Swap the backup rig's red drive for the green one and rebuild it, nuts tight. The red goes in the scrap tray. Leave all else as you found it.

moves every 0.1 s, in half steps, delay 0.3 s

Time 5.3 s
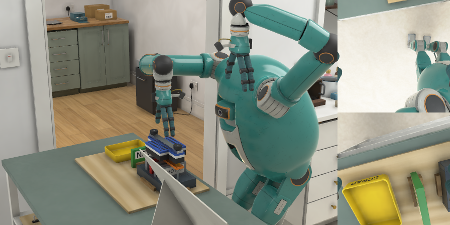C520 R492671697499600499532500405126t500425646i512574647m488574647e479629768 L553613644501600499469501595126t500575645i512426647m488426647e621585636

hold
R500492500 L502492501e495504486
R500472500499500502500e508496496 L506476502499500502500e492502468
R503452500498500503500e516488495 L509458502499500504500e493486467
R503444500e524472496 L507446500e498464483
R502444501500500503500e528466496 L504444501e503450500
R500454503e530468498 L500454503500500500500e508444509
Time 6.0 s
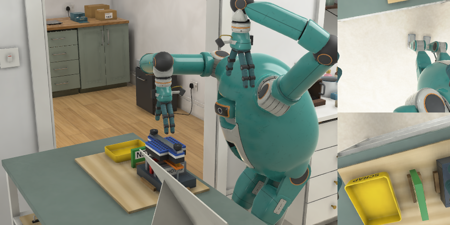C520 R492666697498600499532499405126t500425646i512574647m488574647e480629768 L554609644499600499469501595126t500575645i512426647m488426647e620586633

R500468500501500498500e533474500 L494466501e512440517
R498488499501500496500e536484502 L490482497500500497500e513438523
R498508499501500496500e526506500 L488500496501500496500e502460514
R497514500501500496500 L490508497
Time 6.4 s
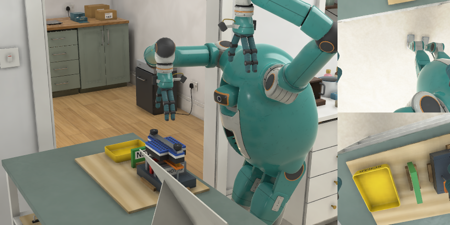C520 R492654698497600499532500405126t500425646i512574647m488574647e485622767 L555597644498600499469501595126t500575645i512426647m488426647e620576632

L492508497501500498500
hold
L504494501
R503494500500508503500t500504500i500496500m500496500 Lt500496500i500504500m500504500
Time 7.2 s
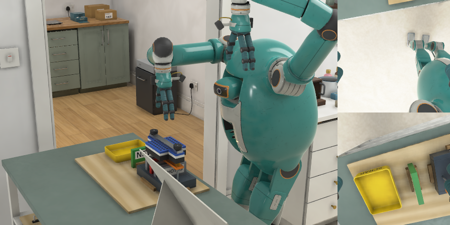C520 R492655697499600500525500403126t500428646i512571647m488571647e490621767 L554596644501600499469501595126t500572646i512429647m488429647e621567635

R499440517499606502500t500506500i500489500m500489500e507432518 Lt500495500i500511500m500511500
R499434524500604500500t500506500i500488500m500488500e506434525 Lt500495500i500511500m500511500
R496430535500604500500t500506500i500489500m500489500e504442534 Lt500494500i500511500m500511500
R493438545500606500500t500507500i500488500m500488500e501456541 Lt500492500i500511500m500511500
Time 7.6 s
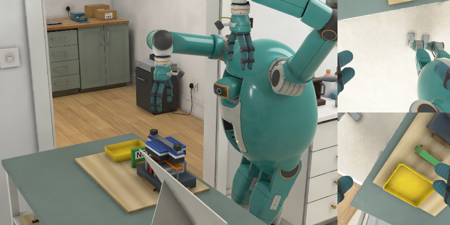C520 R492647699499600500452500412098t500441646i512556647m488556647e490605771 L553597643501600499469501595097t500559646i512444647m488444647e621567635

R492446557499606502500t500508500i500488500m500488500e498460552 Lt500491500i500511500m500511500
R492456562499606502500t500509500i500488500m500488500e498464559 Lt500491500i500512500m500512500
R493472558500606500500t500509500i500488500m500488500e498472554 Lt500491500i500512500m500512500
R493480548500604500500t500509500i500488500m500488500e502474547 Lt500491500i500512500m500512500
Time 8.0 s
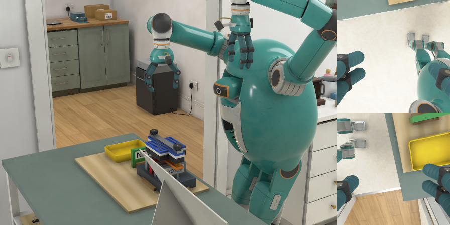C520 R491633707499600500404499473076t500448646i512542647m488542647e491593778 L553596643501600499469501595077t500551646i512458647m488458647e621567635

R494490534500604500500t500509500i500495500m500495500e505478536 Lt500492500i500511500m500511500
R497496520500598500500t500512500i500494500m500494500e507480520 Lt500489500i500506500m500506500
R500496507500562500500t500512500i500496500m500496500 Lt500488500i500504500m500504500
Ri500499500m500499500 Lt500488500
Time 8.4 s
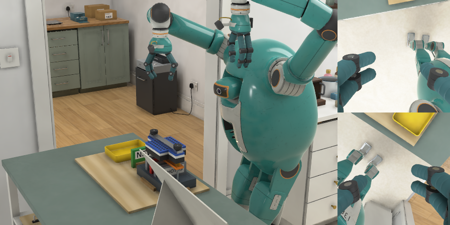C520 R489627719499600499413499549051t500459646i512528647m488528647e491586790 L553596644501600499469501595052t500541646i512472647m488472647e621567635

R500500500t500508498i500491498m500491498 Lt500492498i500507498m500507498
Rt500504500i500499500m500499500 Lt500496500i500501500m500501500
Rt500509497i500493498m500493498 Lt500498500i500499500m500499500
Rt500501501i500502501m500502501 L500500503502500501500
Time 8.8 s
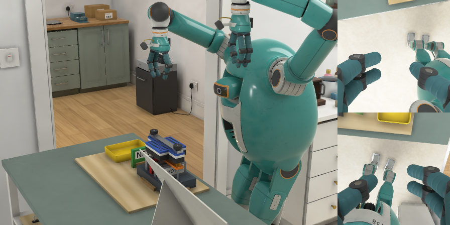C520 R489627721499600499437500578036t500471646i512524647m488524647e492583793 L554596644501600499469501595035t500529646i512477647m488477647e621567635

L498502506504502501500
L495506509509502502500
Rt500499500i500502500m500502500 L493508515512504504500e504506495
L493508522516504505500e508508496
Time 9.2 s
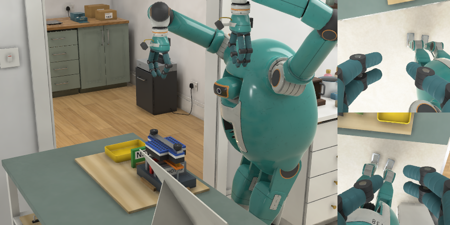C520 R489627721499600500437500578026t500478645i512520646m488520646e492583794 L553597644500600500469500595029t500524646i512478647m488478647e621567635

L492508530522506507500e508510493
L489510534525506510500e509512489
L487506540530506510500e509514489
L486504545536506512500e507516488
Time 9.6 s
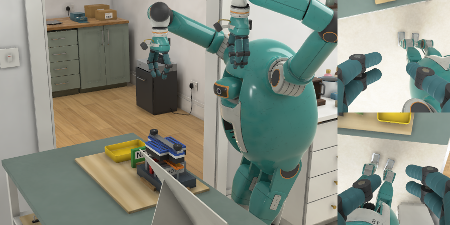C520 R489627721499600500437500578030t500476645i512523647m488523647e492583793 L552598648497599511472489595030t500524646i512477647m488477647e622568634

L482502549540506513500e508520483
L480492555543506516500e508520483
L480488558547504514500e508522483
L478480559552500515500e505526481
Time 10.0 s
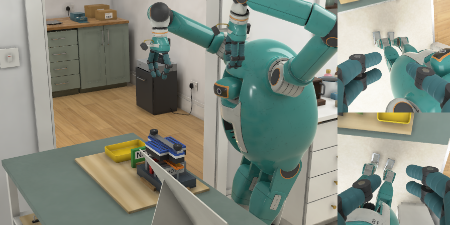C520 R489627721499600500437500578030t500476645i512523647m488523647e491584793 L548600658490593535479464591030t500524646i512477647m488477647e623571631

L474466556556498516500e506528479
L473456552560496514500e503528480
L471450548563492513500e501530478
L465442539565488510500e500532477
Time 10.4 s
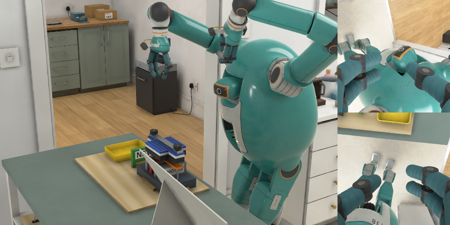C520 R489627721499600500437500578030t500476645i512523647m488523647e492584793 L544597670482576562486436575030t500524646i512477647m488477647e625576628

L462436526566486506500e497532478
L456436511568482500500e491534478
L447440497569478495500
L440448486570476488500
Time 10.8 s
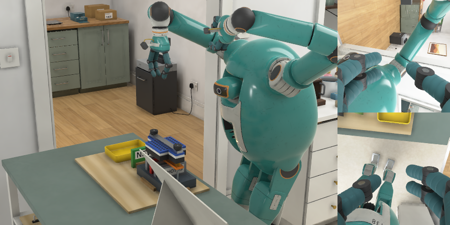C520 R489626721499600499437500578030t500476645i512523647m488523647e492583794 L536583682471532590491405531030t500524646i512477647m488477647e625582623

L433462476569474480500
L427482467565472472500
L421502462560472465500
L415522462553472457500
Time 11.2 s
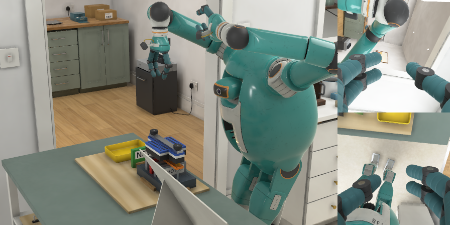C520 R489627721499600499437500578030t500476645i512523647m488523647e492584793 L524570681456487589484404478030t500524646i512477647m488477647e623589619

L416536465541470456500e471526482
L425534470525466461500e477510490
L434524472507462465500e478500496
L445522470492466468500e481498498
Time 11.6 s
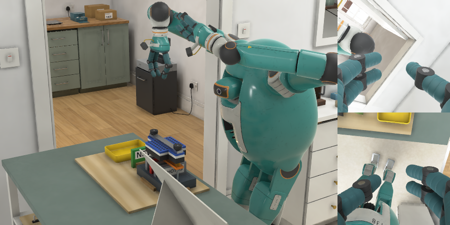C520 R489627721499600500437500578030t500476645i512523647m488523647e492584793 L508570674435469569472425440030t500524646i512477647m488477647e618596614

L453516466484470472500
L458524465480472470500
L465538470478480466500
L471542478477486464500
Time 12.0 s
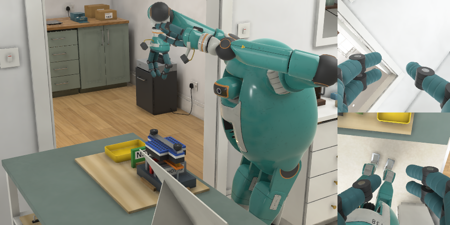C520 R489626721499600500437500578030t500476645i512523647m488523647e492583793 L491576666412486546472438427030t500524646i512477647m488477647e612597613

L477552487474490462500
L484560498472496461500
L490566507471504460500
L493570512468510460500
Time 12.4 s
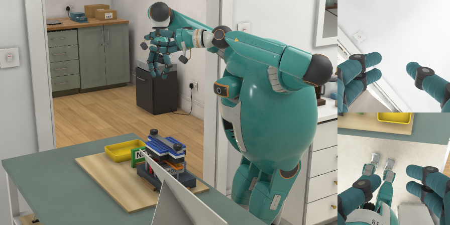C520 R489627721499600500437500578030t500476645i512523647m488523647e492583794 L484585660407515533466434433030t500524646i512477647m488477647e606596612

L499572517466514459500
L509570522466518459500
L514564524468522460500
L520556523468524463500
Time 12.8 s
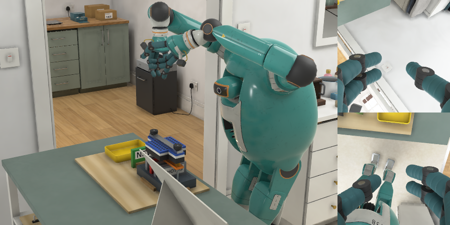C520 R489627721499600500437500578030t500476645i512523647m488523647e492583794 L482601662418549529443434451030t500524646i512477647m488477647e594597612

L527548521470526464500
L531540519471526465500
L531534516473526466500
L532528514474528468500
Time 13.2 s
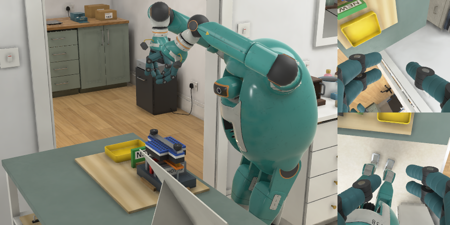C520 R489627721499600500437500578030t500476645i512523647m488523647e492583794 L486615667441577525419445478030t500524646i512477647m488477647e581597615

L531520512478528470500
L531514509480524474500
L530510508481522475500
L526508505483522477500
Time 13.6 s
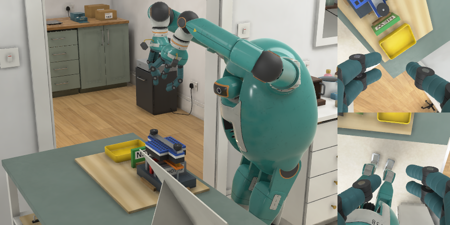C520 R489627721499600500437500578030t500476645i512523647m488523647e492583794 L493623670467593517406466505030t500524646i512477647m488477647e571595619

L525504504485520481500
L520502503488518483500e475500513
L516500502491516485500
L514500501491512488500
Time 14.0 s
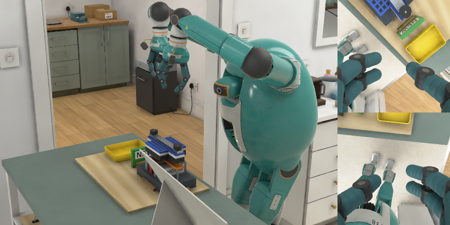C520 R489627721499600500437500578030t500476645i512523647m488523647e492583794 L499625671485598509404483523030t500524646i512477647m488477647e564593623

R500496500 L512496501492508491500
L509500502495506494500
L503500500498504496500
hold
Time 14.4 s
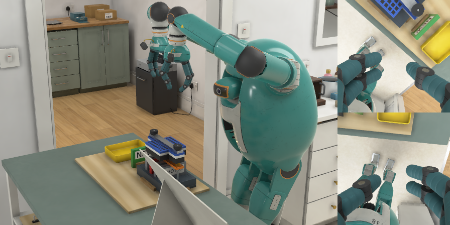C520 R489626721499600499437500578030t500476645i512523647m488523647e492583794 L504625672497600502407497536030t500524646i512477647m488477647e560593625

L500500500
hold
hold
hold
